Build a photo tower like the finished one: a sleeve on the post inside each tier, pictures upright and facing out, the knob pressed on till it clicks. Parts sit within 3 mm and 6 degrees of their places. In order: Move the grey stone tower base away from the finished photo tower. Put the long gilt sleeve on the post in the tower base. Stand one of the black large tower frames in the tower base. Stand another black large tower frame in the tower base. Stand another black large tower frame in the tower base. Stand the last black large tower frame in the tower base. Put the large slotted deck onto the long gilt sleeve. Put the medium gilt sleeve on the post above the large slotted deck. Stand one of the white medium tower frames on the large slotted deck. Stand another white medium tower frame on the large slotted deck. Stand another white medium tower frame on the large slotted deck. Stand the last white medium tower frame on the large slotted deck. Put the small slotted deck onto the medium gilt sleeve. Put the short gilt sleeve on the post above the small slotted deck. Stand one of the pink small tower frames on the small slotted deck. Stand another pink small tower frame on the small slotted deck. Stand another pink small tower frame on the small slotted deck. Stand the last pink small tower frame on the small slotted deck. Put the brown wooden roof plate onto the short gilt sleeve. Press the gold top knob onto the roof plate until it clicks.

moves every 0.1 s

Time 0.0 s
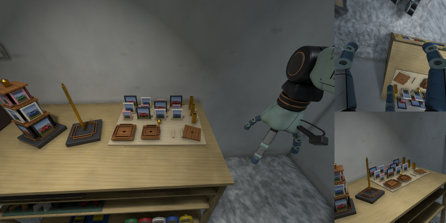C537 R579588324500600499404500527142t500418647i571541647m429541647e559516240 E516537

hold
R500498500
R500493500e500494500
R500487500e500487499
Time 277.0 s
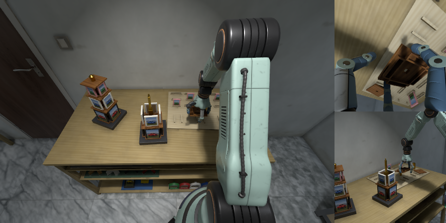C547 R546655387501600499501501600094t500458647i557523647m443522647e540530326 E466547

R466459491504498501500
R466459490504497501500
R466458491505497501500
R466459491505497501500
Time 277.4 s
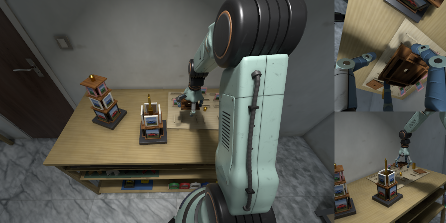C547 R531636383500600506497494600094t500458647i557523647m443522647e535520311 E466547

R467459492505497500500
R466457492504497500500
R466457492504497501500
R465459492503498501500
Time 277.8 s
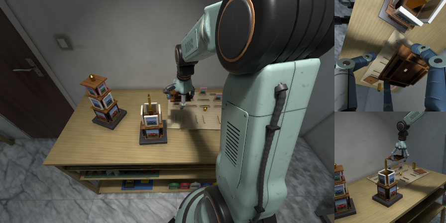C547 R518620380500599512493488599094t500458647i557523647m443522647e532514297 E466547

R465460492
R464465493501499500500
R465472493
R471484493
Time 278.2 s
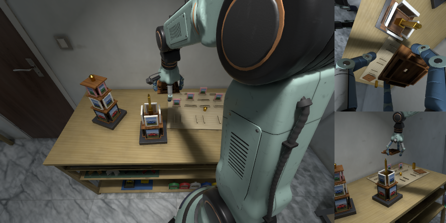C547 R501603376500599515491485598094t500458647i557523647m443522647e530512290 E466547

R478496494
R488502497
R495502499
hold
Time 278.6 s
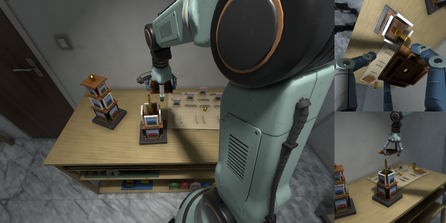C547 R494602375499599515491485598094t500458647i557523647m443522647e529512290 E466547

hold
R500500500
hold
hold
R495501497
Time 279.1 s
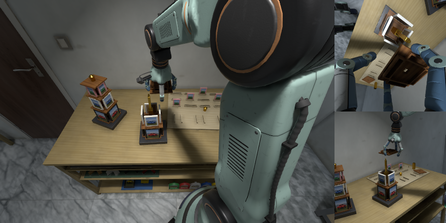C547 R494602374499599515491485598094t500458647i557523647m443522647e529512290 E466547

R489501494
R482502491
R476504488
R474506486
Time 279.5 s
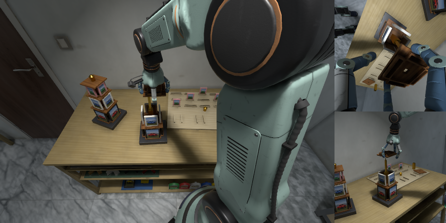C547 R487603371499599515491485598094t500458647i557523647m443522647e527512289 E466547

R476507487500501501500
R483508491
R491509496
R497510499500500500500
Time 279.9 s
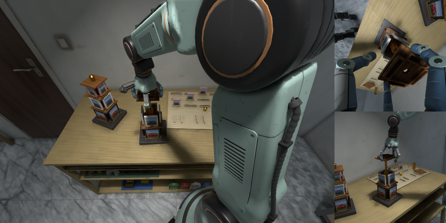C547 R479608367499599515492485598094t500458647i557523647m443522647e525512290 E466547

R500509500
R500505499
hold
R500499500
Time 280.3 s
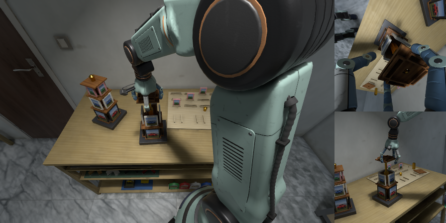C547 R479610366499599515492485598094t500458647i557523647m443522647e524513291 E466547

hold
hold
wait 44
R501501501
R501503501501499501500
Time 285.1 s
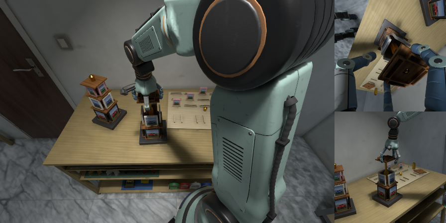C547 R479610367499599515491484598094t500458647i557523647m443522647e525513291 E466547

R501505500
R501505500
R500506500
R500506500
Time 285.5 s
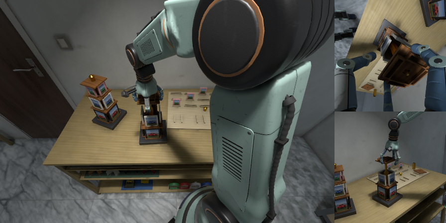C547 R479612367498599516491484598094t500458647i557523647m443522647e524513291 E466547

R500504500
hold
hold
hold
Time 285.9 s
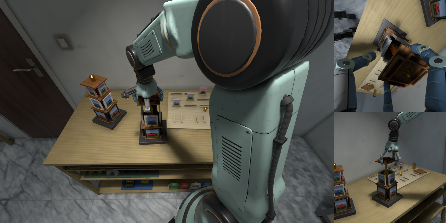C547 R479613367498599516491484598094t500458647i557523647m443522647e524513291 E466547

R500505500
R500511500
R500520500
R500528500
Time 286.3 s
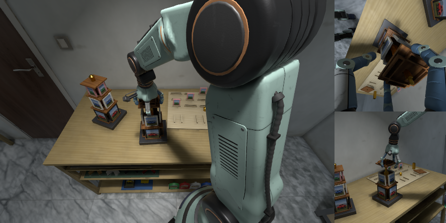C547 R479620367498599516491484598094t500458647i557523647m443522647e523514293 E466547

R500529500
R500526500
R500520500
R501516500
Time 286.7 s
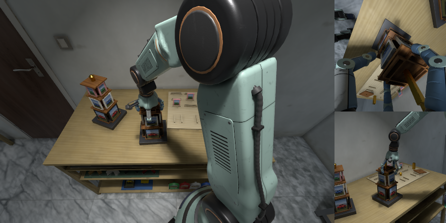C547 R479630367498599516491484598094t500458647i557523647m443522647e520516298 E466547

R500511500
R500508500
R500504500
hold
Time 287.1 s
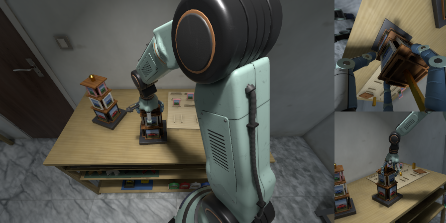C547 R480633367498599516491484598094t500458647i557523647m443522647e519517300 E466547

hold
R500500498i475490499m525491499
R500500497t500496500i480493500m520493500
R500500496t500483502i493500502m507501502
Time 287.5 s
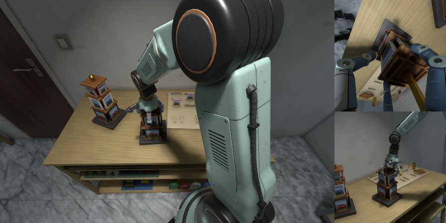C547 R480633366498599516491484598095t500456647i557522647m443522647e519517299 E466547

R501500494t500472500i506508500m494509500
Rt500473499i509510499m491510499
Ri509511498m491511498
Ri504510499m496510499
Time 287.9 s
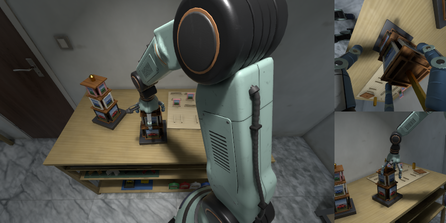C547 R480633365498599516491484598131t500427647i566533647m435533647e519517299 E466547

Ri500506500m500506500
Ri498502500
hold
R500495500
